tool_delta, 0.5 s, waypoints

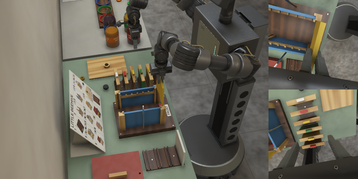R -39 1292 1580, 0 100 0, -17 0 98, 70. L 101 1332 1299, 0 100 0, 99 0 17, 9. Base. Camera 2382, -2 73 68, 100 3 0

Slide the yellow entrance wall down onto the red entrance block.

R500499500 L499498576500500500491
